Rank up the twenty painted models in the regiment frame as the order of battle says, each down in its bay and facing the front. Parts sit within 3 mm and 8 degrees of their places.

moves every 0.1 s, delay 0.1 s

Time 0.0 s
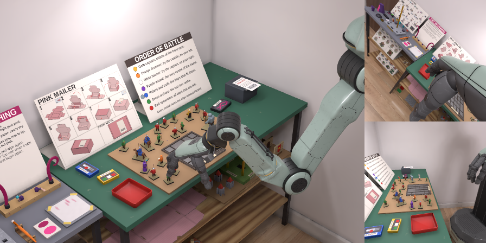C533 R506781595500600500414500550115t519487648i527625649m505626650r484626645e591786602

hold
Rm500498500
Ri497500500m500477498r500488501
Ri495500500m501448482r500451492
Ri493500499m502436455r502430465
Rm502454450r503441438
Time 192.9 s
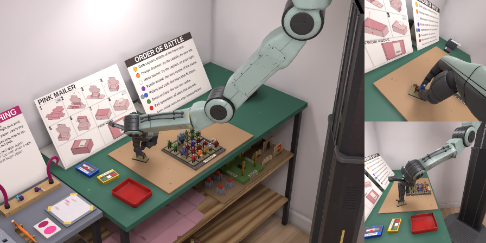C533 R459826696484598514548496588003t519541649i521573650m508552589r486548580e534739639

Rt500500499i500498500
Rt501505498i501496498m500500499r500500499
Rt501510497i501492497m500500497r500500497
R500499500t501514496i502489496m500500496r500500496
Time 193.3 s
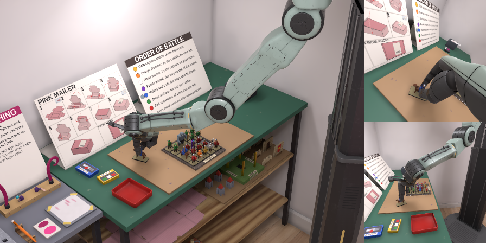C533 R459826696484598514548496588001t519542649i521571650m508552589r486548580e534739639

R501491500500499500500m500500496
R503484501500497500500i502488496m500500496r500500497
R506480503500493500500m500500496r500500497
R509477504500490500500m500500496r500500497
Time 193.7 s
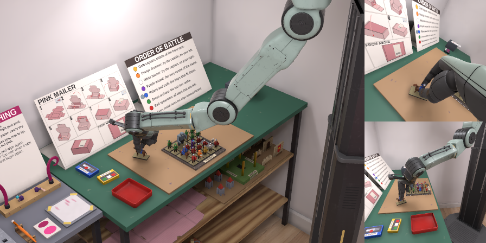C533 R460823697483598513546496589000t519544648i521571650m508552584r486549575e537741638

R510476504500489500500t502512496m500500496r500501497
R510477504500488500500m500500496r500501497
R513477505500485500500
R517477507500481500500m500501497r500501497
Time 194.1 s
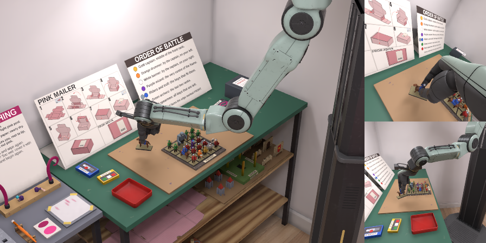C533 R464812698482598510531496595000t519544648i521571650m508552579r486549571e550748636

R518476508500479501500
R520481508500478501500
R521489509501476500500m500501499r500502498
R521495509501475500500
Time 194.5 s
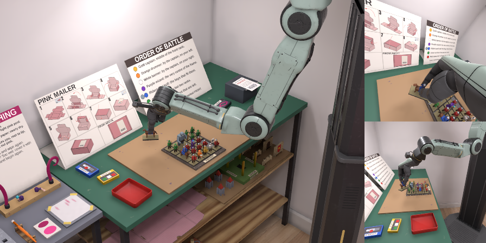C533 R472803701479598503500497600000t519544648i521571650m508553576r486550568e566754634

R520497508500476500500
R519499508500478500500
R518500508500478500500
R518500508500478500500
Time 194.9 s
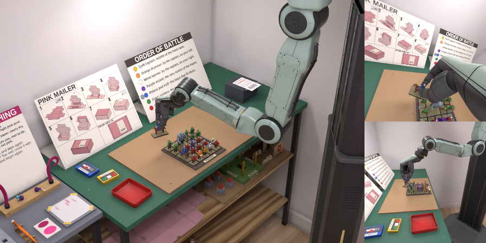C533 R480801704480598496464496593000t519544648i521571650m508554576r486552567e578756632

R518500509500478500500
R519500508500478500500
R519500508500478500500
R519500508500477500500
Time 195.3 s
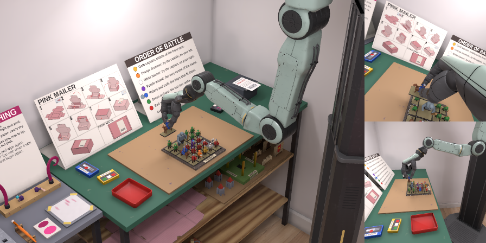C533 R489801708482598489435496576000t519544648i521571650m508554576r486552567e581756632

R519500508500476500500
R520500509500474500500
R521499510500472500500
R523500510500470500500
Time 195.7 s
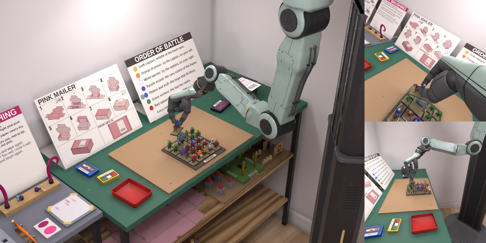C533 R498801711487598484412496547000t519544648i521571650m508554576r486552567e580756638

R526500511500468500500
R527500512499466499500
R527499511499465499500
R527502511500465499500
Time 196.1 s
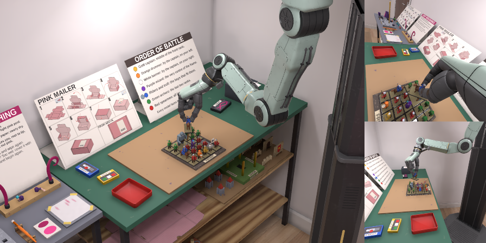C533 R509801715495598480400495501000t519544648i521571650m508554576r486552567e577752653

R527508511500466499500
R524516509500469498500
R519524507500474498500
R514530505500480498500
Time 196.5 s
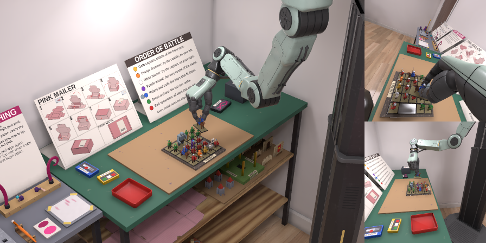C533 R521805720505598480412495453000t519544648i521571650m508554576r486552567e573744670

R509533503500489499500
R504531501500495499500
R502522500
R500512500
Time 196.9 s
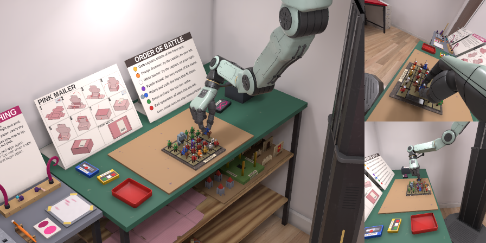C533 R526819721510598481423495436000t519544648i521571650m508554576r486552567e569738680

R500505499
R500501500
hold
hold
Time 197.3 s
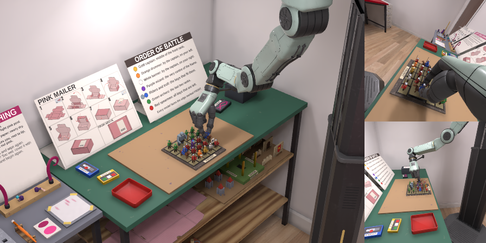C533 R526822721510598481423496436000t519544648i521571650m508554576r486552567e568736681

R501502501
R502505501500501500500
R502506501
R501506500
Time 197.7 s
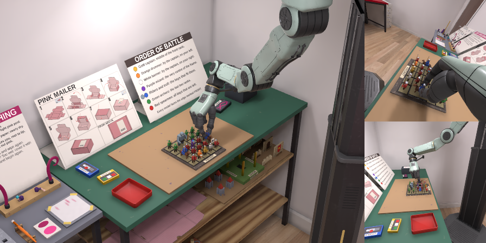C533 R526824722510598481423496437000t519544648i521571650m508554576r486552567e568736682

R500504500
hold
hold
Rt502508498i501491498
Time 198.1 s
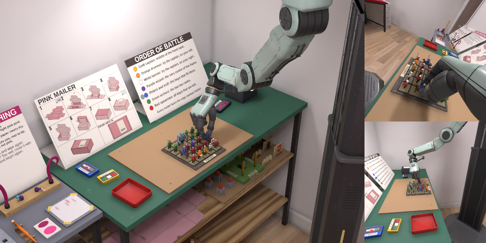C533 R526825722510598481423496437000t519544648i521571650m508554576r486552567e568735683

R500500500500499500500t500503499i500497499
Rt500499500i500500499
Ri500501500
Rt500499500
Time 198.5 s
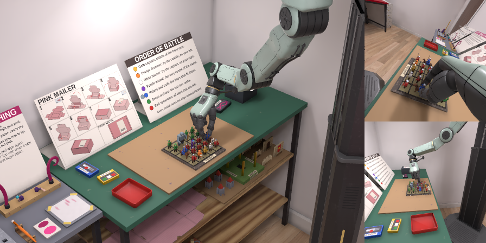C533 R526825722510598481423496436002t519543648i521573650m508554576r486552567e568735683

Rt500499500i500501500
R500499500
R499492501501501501500t500495500i499504500m500500501r500500501
R498484502501502501500t500490500i499508500m500500502r500498505
R497478503502505502500t500487500i498511500m500498508r500496508
R495474505504508504500t500487500i499512500m500496508r500497508
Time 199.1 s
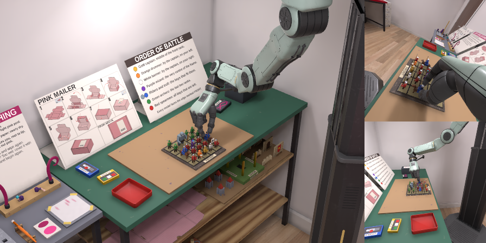C533 R526822722509598482422496437009t519538648i521578650m508554577r486552568e569737680

R495473506505509504500i499508500m499499508r500499507
R493472508506511505500i500503500m499500506r500500505
R490471510508514506500m500501505
R489471511509516506500
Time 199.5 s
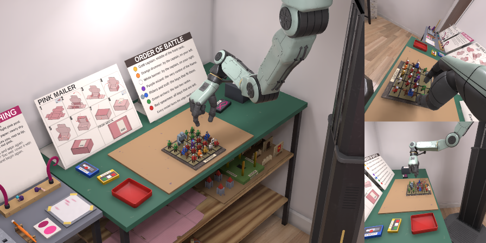C533 R523810726501599490415496448026t519525648i519589650m508552586r486549578e574744671

R487476512511519507500
R484483514514522507500
R482491515515523506500
R482497515516523505500
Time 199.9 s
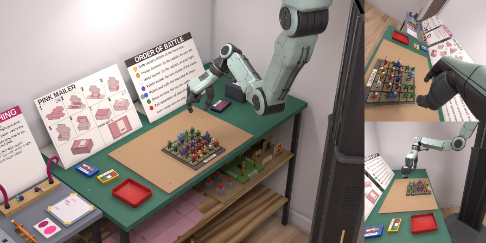C533 R517799732492599508404494473027t519525648i520589650m508552589r486549579e578750660

R485500512513518503500
R490500508509512502500
R495500504506506501500
hold
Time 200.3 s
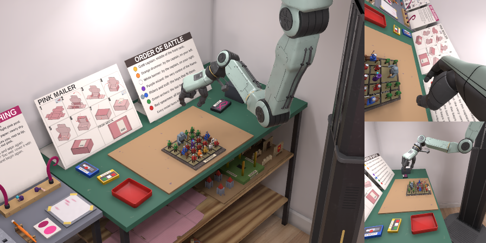C533 R511798738492596528400492499027t519525648i520589650m508552589r486549579e579753649

hold
hold
hold
hold
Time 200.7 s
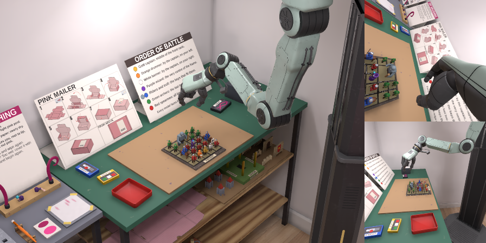C533 R511798739492595531400492500027t519525648i520589650m508552589r486549579e579754648

hold
hold
hold
hold
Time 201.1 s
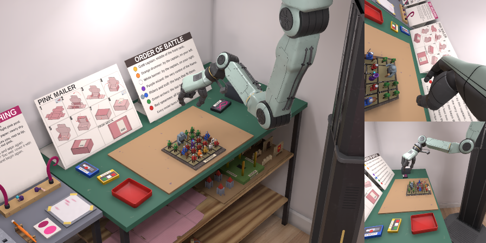C533 R511798739492595531400492500027t519525648i520589650m508552589r486549579e579754648

hold
hold
hold
hold
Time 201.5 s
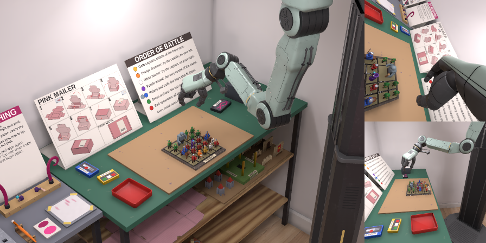C533 R511798739492595531400492500027t519525648i520589650m508552589r486549579e579754648

done
